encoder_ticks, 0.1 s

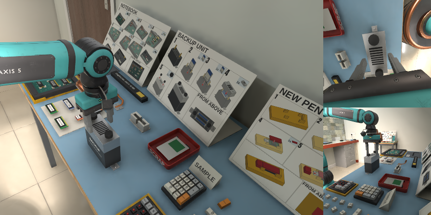R joints 16 -5 108 0 77 -90, 583 -151 132, 0 0 -100, -96 27 0, 61. Camera 186 -557 651, 70 35 -63, 50 -86 8
2231,1995,3273,2046,2924,1022,61

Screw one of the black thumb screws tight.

2212,1993,3246,2046,2952,757,54
